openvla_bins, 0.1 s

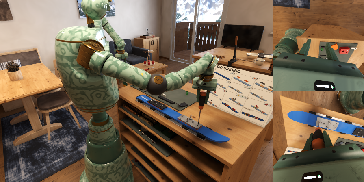R 348 50 878, 4 89 45, -91 -15 39, 30. L -133 -235 1559, 4 90 44, 88 -24 41, 50. Base. Camera 653, -4 -90 -44

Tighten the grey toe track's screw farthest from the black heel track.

128 128 128 127 89 109 48 128 128 128 128 128 128 117 128 128 128
